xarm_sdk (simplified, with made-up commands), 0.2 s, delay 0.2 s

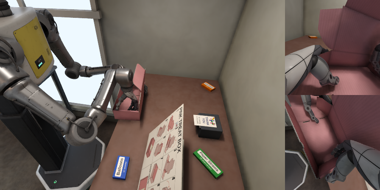R 488 -63 853, -52 -23 -82, 79 25 -57, 71, tips 11 7 134, 25 94 136, 6 94 136, -11 98 131. L 586 121 806, 8 -78 -62, -98 5 -18, 69, tips 13 -15 134, 24 -102 135, 7 -99 135, -12 -95 131. Base. Camera 553 -761 1551, 5 76 -65, 100 -8 -1
right.set_servo_cartesian([488.4, -63.2, 852.6, -145.4, 3.1, 109.5])
right.set_gripper_position(582)
right.move_thumb(11.5, 7.2, 133.9)
right.move_index(24.7, 94.4, 135.6)
right.move_middle(6.3, 94.3, 135.7)
right.move_ring(-10.6, 97.9, 131.2)
left.set_servo_cartesian([585.6, 121.1, 806.2, -164.1, -49.6, -105.0])
left.set_gripper_position(569)
left.move_thumb(12.7, -14.7, 133.9)
left.move_index(24.3, -101.9, 135.1)
left.move_middle(6.7, -98.7, 135.1)
left.move_ring(-11.7, -95.2, 131.2)
base.move(0.0, 0.0, 0.0)

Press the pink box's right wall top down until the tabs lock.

right.set_servo_cartesian([489.6, -60.1, 851.8, -145.1, 3.3, 104.0])
right.move_thumb(11.3, 7.3, 133.9)
right.move_index(24.7, 94.6, 135.6)
right.move_middle(6.3, 94.2, 135.7)
right.move_ring(-11.7, 92.0, 132.0)
left.set_servo_cartesian([584.5, 120.6, 793.4, -161.8, -48.5, -106.9])
left.set_gripper_position(655)
left.move_thumb(10.8, -3.6, 134.0)
left.move_index(24.7, -100.0, 135.5)
left.move_middle(6.6, -98.1, 135.2)
left.move_ring(-11.8, -95.0, 131.2)
base.move(0.1, -0.2, 0.0)
